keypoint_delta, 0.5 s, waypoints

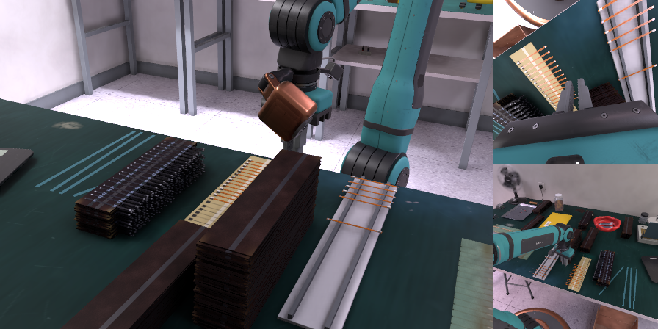R 85 385 779, -1 100 0, 78 1 -63, 10. Camera 470, 1 47 88, 100 -1 0

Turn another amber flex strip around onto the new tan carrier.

R583509445499501467506500532
